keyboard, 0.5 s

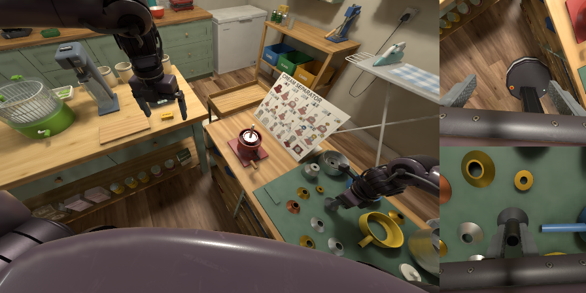R 475 614 168, 0 100 1, 89 0 46, 20. L -172 317 358, 0 100 0, 99 0 -12, 110. Base. Camera 692, 0 81 59, 100 0 0

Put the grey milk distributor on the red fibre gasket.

R> a78 r48 w77 x8 L> w1
